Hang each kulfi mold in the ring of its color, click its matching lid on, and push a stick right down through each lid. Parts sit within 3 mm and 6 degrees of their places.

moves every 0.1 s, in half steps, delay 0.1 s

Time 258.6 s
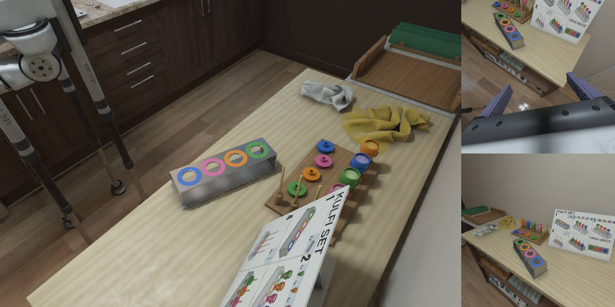C546 R372594361570569484506473404110e281617410

hold
B501501500
B503504500
B506509500
B508514500
B511518500
B514522500
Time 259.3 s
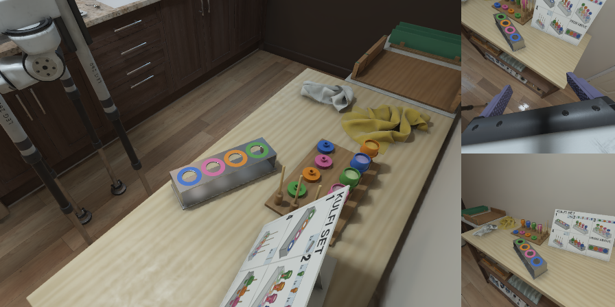C546 R377594363570569484506473404110e287617412

B517526500
B519530500
B521534500
B523537500
B525539500
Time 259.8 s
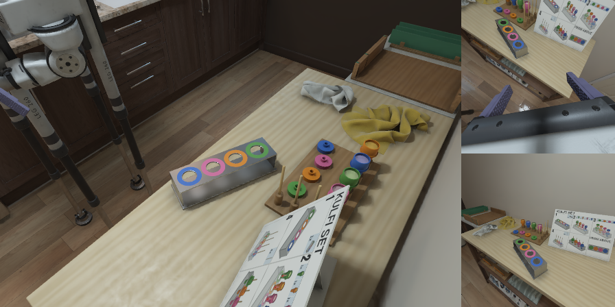C546 R394594368570569484506473404110e305617418

B527541500
B528543500
B528544500
B528545500
B529546500
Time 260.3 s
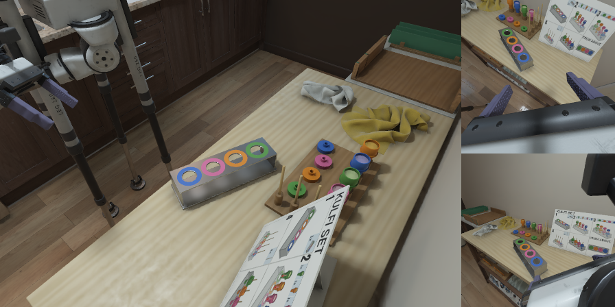C546 R419594375570569484506473404110e331617426

B529546499
B529545499
B528544500
B528543500
B526541500
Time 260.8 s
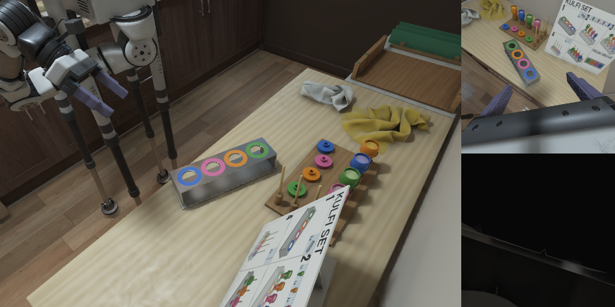C546 R446594384570569484506473404110e357617434

B525539500
B523536500
B521533500
B519530500
B516526500
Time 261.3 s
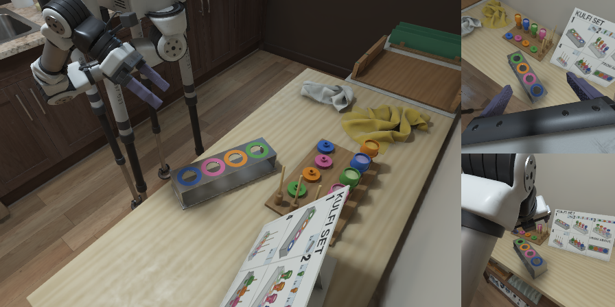C546 R467594390570569484506473404110e378617440

B514522500
B511517500
B508513500
B505508500
B503504500
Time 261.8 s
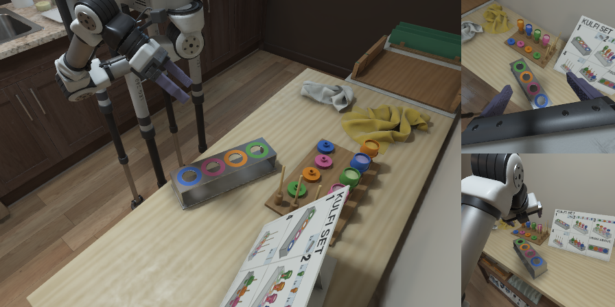C546 R478594394570569484506473404110e387617443

hold
hold
hold
hold
hold
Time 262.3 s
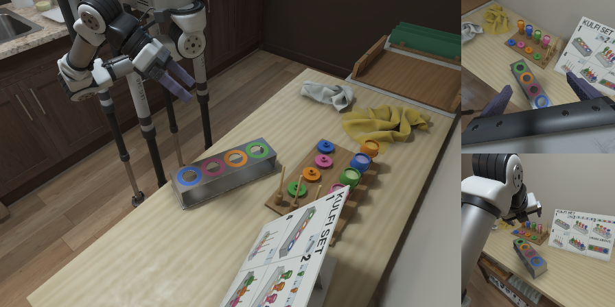C546 R479594394570569484506473404110e388617443

R518506494502508502497
R538514489506520506492
R560522483508530508500
R572526479508536510487
R578528477508538510500
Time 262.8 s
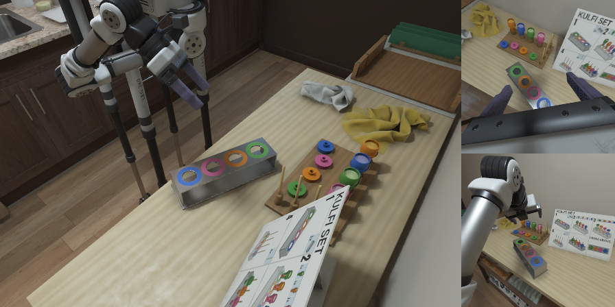C546 R490598390563574476489478403099e389609439

R578526477508538508493
R576526479508538508500
R576526479510538508495
R578526479510538506500
R578526479510540506495
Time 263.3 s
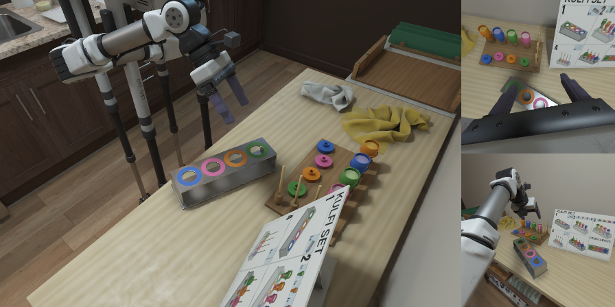C546 R509606384546581464458484410087e401590427

R578528481512538506500
R578526481512538504495
R580528481512538502500
R578528483512538502495
R578528483512536502500
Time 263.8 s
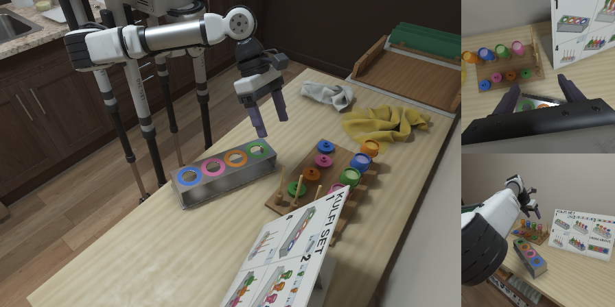C546 R529613379530587461431491428072e423576413

R578530481512536502495
R580532481514536502500e605492464
R580536481514536500495e606508466
R580540479512536498500
R580544479512536498495
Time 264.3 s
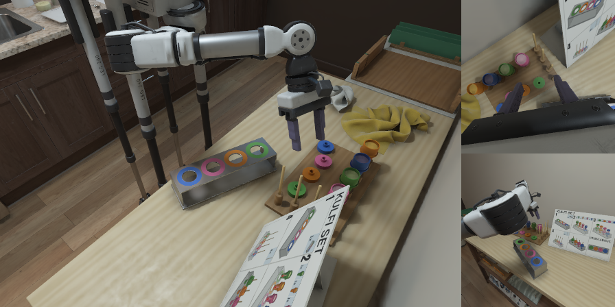C546 R550622374516592464411497454062e450575404

R578552477512536500500
R574560475510532500500
R554560475508524500500
R534552479504514500500
R514530488
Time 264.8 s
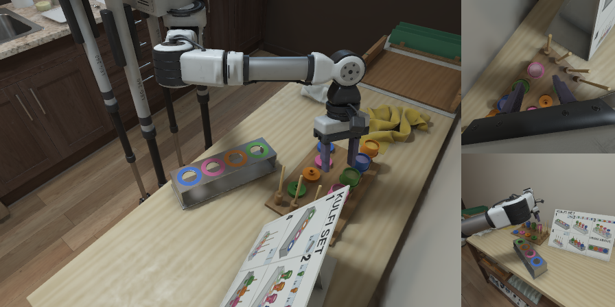C546 R565636368507595469403500477057e472582401

R504510496
hold
hold
R502520492
R506540484
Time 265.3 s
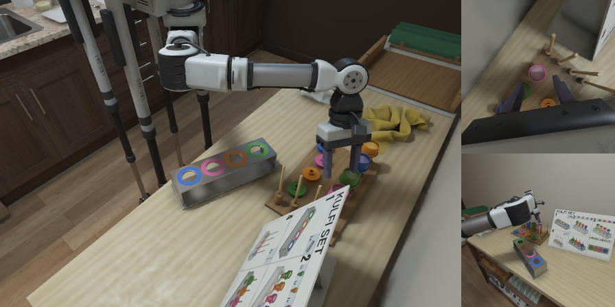C546 R566639367507594468403500477057e473583401

R508558480
R508560478
R504550482
R504532488
R502516496
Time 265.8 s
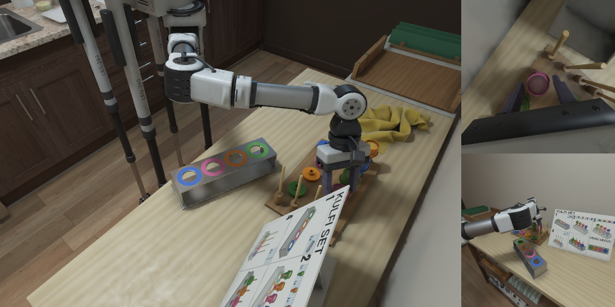C546 R567652362507595468403500477057e475590400

hold
hold
R500500500500500500460
R500500500500500500460
R500500500500500500460
R500500500500500500460
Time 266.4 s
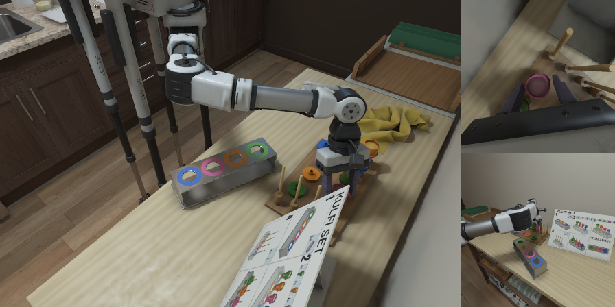C546 R567653362507595468403500477045e475590400

R500500498500500500490
R500500500500500500490
R500500500500500500490
hold
hold
hold
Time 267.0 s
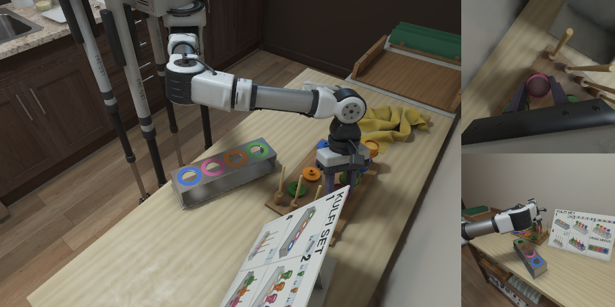C546 R567653362507595468403500477043e475590400

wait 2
R500476500
R498452502
R492430510
R480426518
R456428529
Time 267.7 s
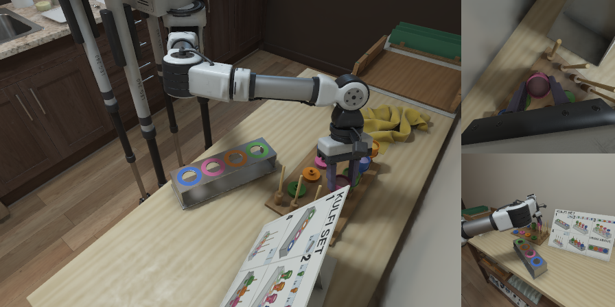C546 R566640364508594468403500477043e473584401

R431438537
R413452541
R403466539
R397478538
R395484536
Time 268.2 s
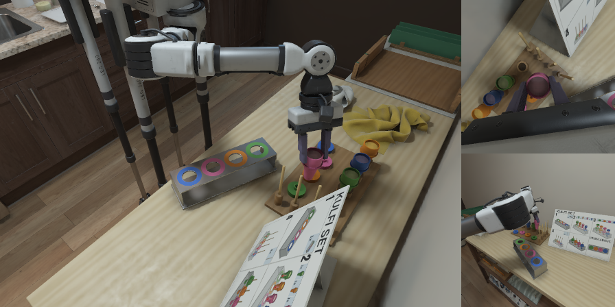C546 R544628374508594468403500477043e450576404

R393490536
R392494534500500502500
R392496534e397506540
R392498534
R390500534
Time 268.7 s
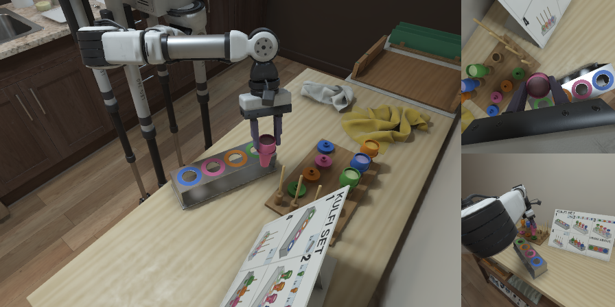C546 R517626383508594468403500477043e423575414

R390500532
R390504532
R396508532
R414512527
R438516519
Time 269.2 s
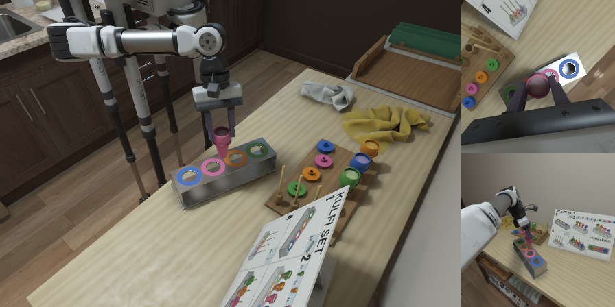C546 R490627392508594468403500477043e399580432

R466512511
hold
hold
hold
R504522488
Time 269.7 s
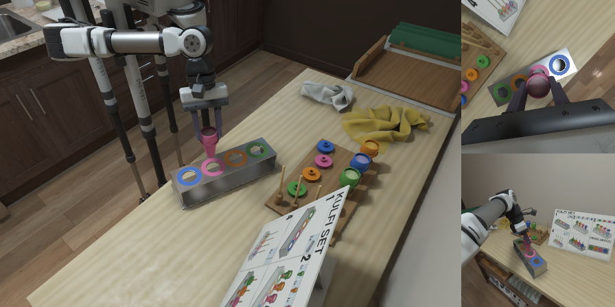C546 R486629393508595468403500477043e395582435

R508548480
R506570482
R504578490
R500572498
R500560500
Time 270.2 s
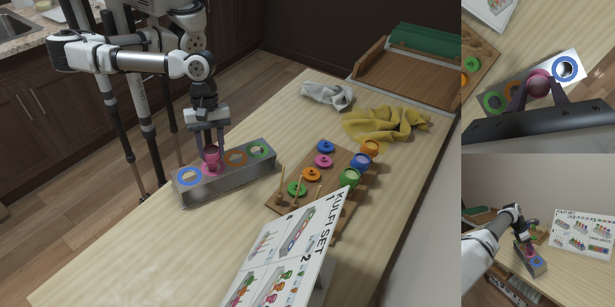C546 R487645390508595468403500477043e396589432

R500544500
R500530500
R498514500
R498504500
hold
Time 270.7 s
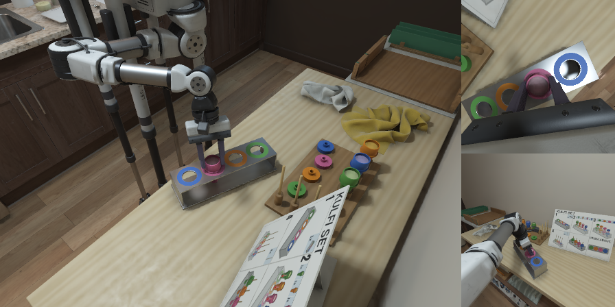C546 R487652390508595468403501477043e396593432

hold
R500504500500500502510
hold
hold
R498504500
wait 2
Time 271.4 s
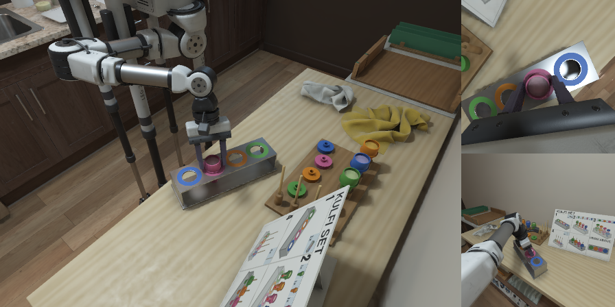C546 R487653390507595468403500477053e396593432

R502484500
R504458500
R524436498500496500500
R556430493500488500500
R588442489500482500500
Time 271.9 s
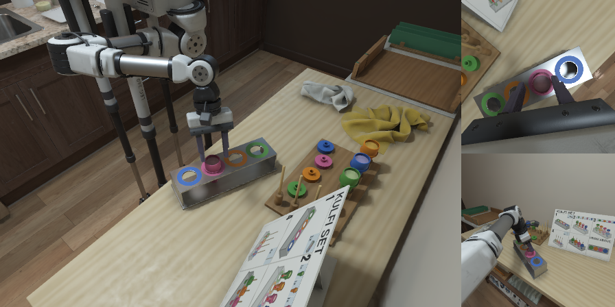C546 R493641389509595469404500473053e400587428

R608460488500478500500
R616476488500476498500
R618486486500476498500
R618494484500476500500
R618500486500476500500
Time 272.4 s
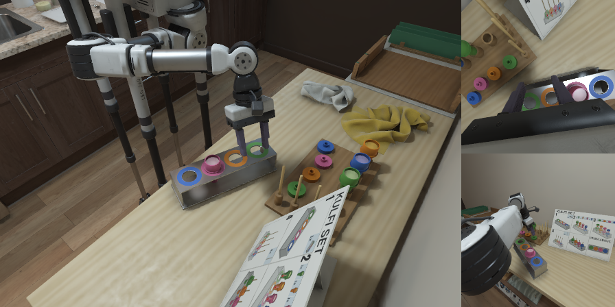C546 R522635385515595471411500454053e423583411

R618504486500476500503
R618504486500476498500
R616506486500476498500
R616508486500476498500e602518474
R616510486498476498500e602520480
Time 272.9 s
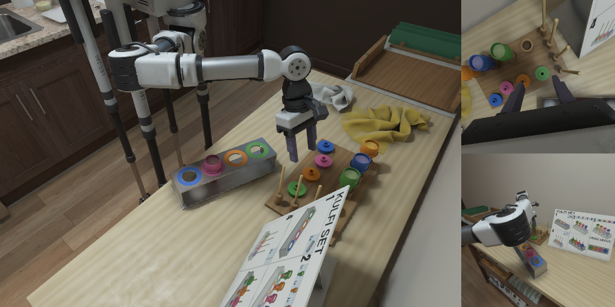C546 R552636382520595476423500436056e450585402

R618512484498478498500e604522486
R604516486500480500500
R580522489500484500500
R550520493500488498500
R522510496
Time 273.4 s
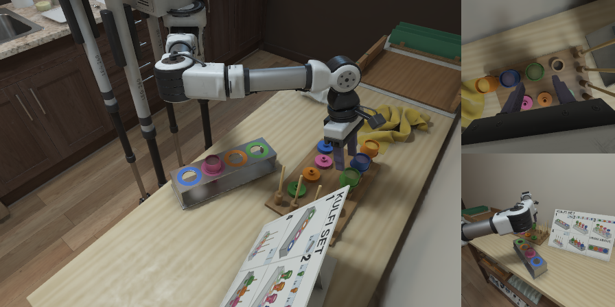C546 R576641379524595480435500424056e472590400

hold
hold
hold
hold
R504516496
R508532494
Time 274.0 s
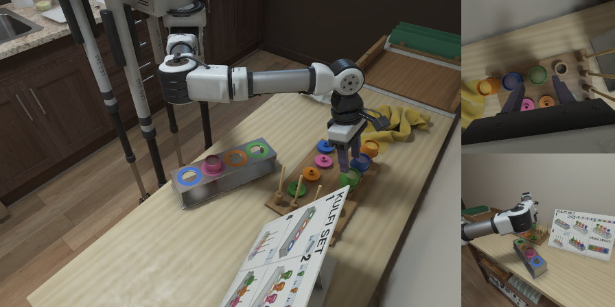C546 R576641378525595479435500424056e472590400

R512546492
R514546490
R510538490
R508526494
R504512498
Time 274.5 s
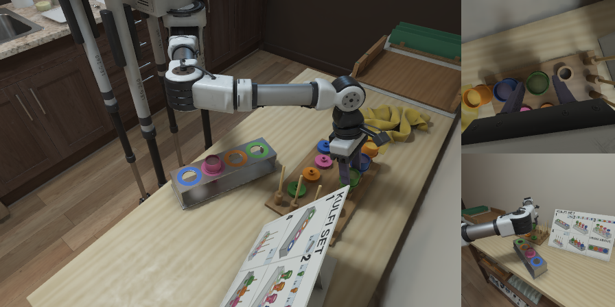C546 R579652376525595479435500424056e475596399

hold
hold
R500500500500500500460
R500500500500500500460
R500500500500500500460
R500500500500500500460
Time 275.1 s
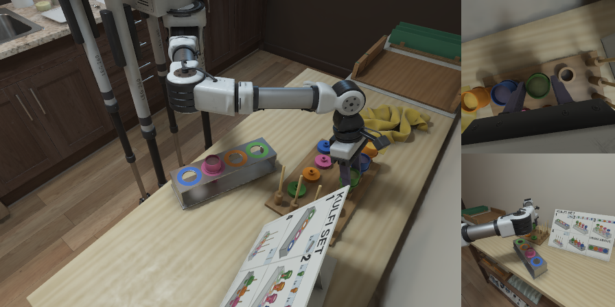C546 R579652376525595479435500424043e475596399

R500500500500500500490
R500500500500500500490
R500500500500500500490
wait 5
R500480500
R498456502
R492436504
R484428510500502500500
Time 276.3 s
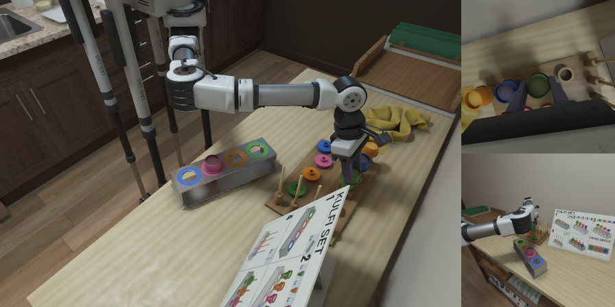C546 R579647376525595479435500424043e475592400

R458432521500504500500
R435440535500506500500
R417454543500508502500
R411464547500510502500
R409472547500510502500
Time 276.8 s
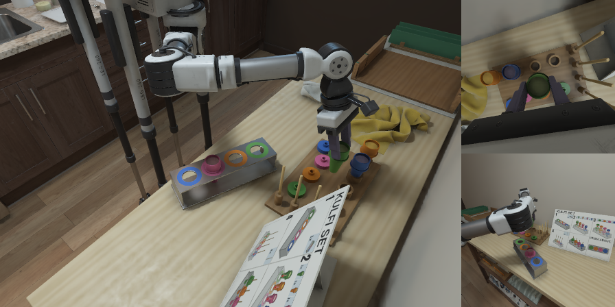C546 R565631384524595478431500427043e459583401

R407476547500508500500
R407480549500508500500
R405482549502510502500e416492521
R405484549502510502500
R405490549502510502500
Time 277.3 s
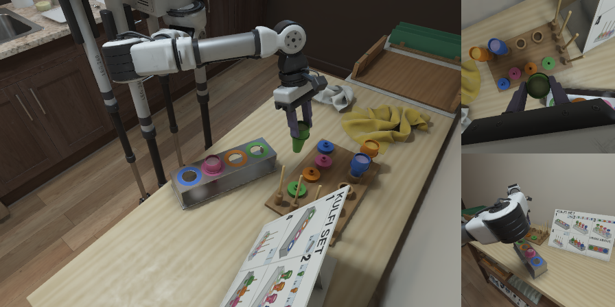C546 R541625397522595476425500433043e436579407

R405496549500508502500
R411502547500508500500
R431516537500508500500
R452526525
R478522510
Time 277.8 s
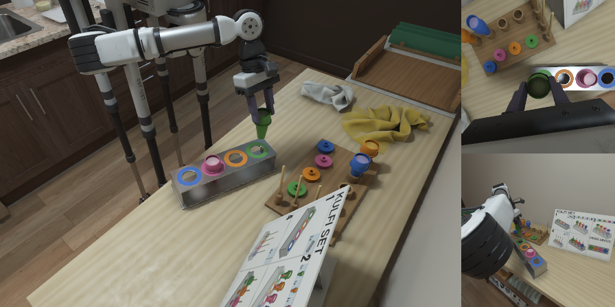C546 R520626408520594474421500439043e418580415

hold
R500500500
hold
R500504500
R506522492
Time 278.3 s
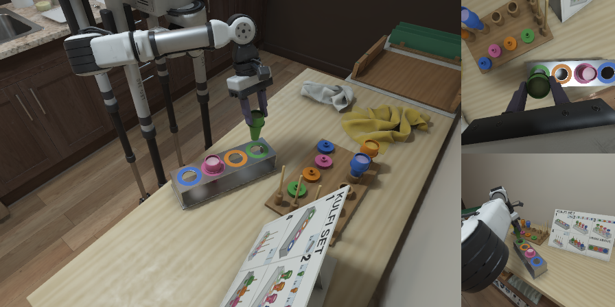C546 R518628409520595474421500439043e417581415

R512546484
R510570486
R506580492
R502574498
R500560500
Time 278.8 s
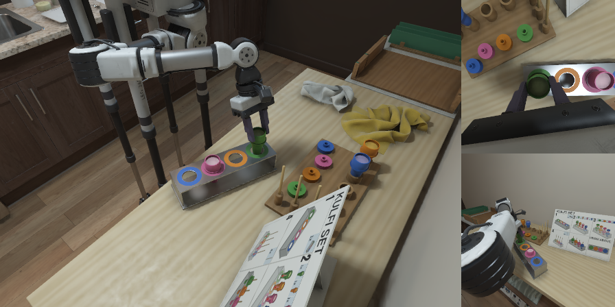C546 R520645406520595474421500439043e419588413

R498544500
R500530500
R500516500500502500500
hold
hold
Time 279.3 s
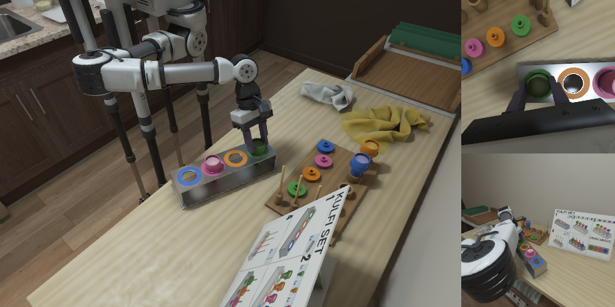C546 R520652407520595474420500440043e419591412

R500500500500500500510
R500500500500500500509
hold
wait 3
R500496500
R502478500
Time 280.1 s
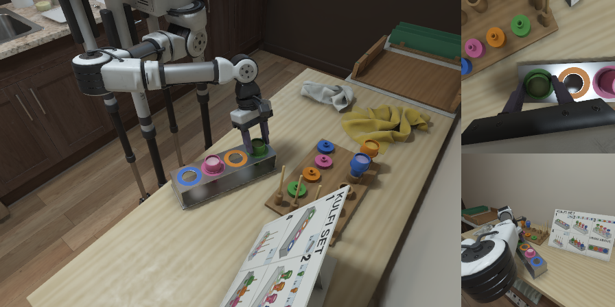C546 R520652407520595474420500440052e419591412

R508456498500498500500
R536444493500496500500
R568446487500494500500
R592460483500492500500
R600474481500492500500
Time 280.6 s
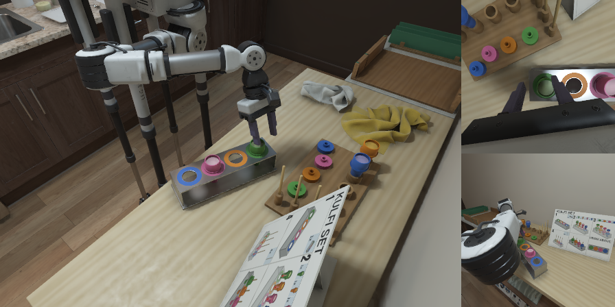C546 R529641404520595475422500437052e430585407

R602484480500490500500
R604490480500490498503
R606496480500490498500
R606500480500492498500
R604502478500492498500e596516489
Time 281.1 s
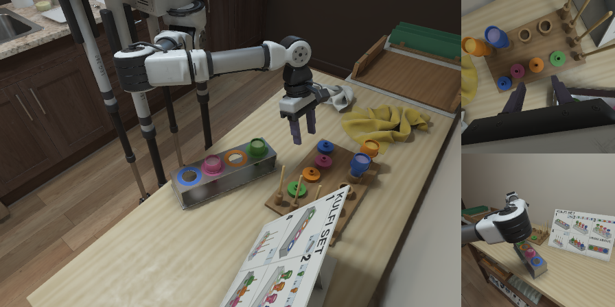C546 R556637399522595477428500431055e456584401

R604502478500490498500
R604506478498490500500
R600508481498490500500
R580516485
R556518487500496498500
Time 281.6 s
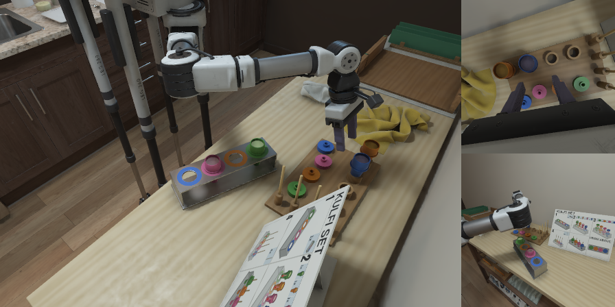C546 R582639394524595479434500425055e480587401

R528514492
hold
hold
hold
hold
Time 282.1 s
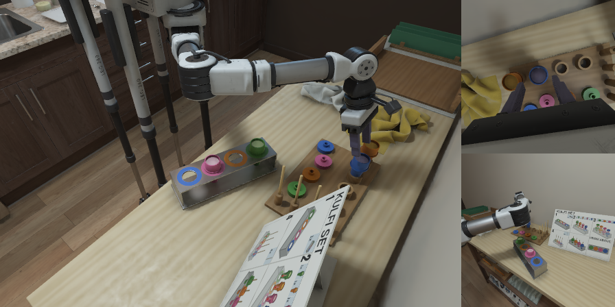C546 R587641392524595479435500424055e483589401

R504516496
R508532492
R512544490
R512546490
R510538492
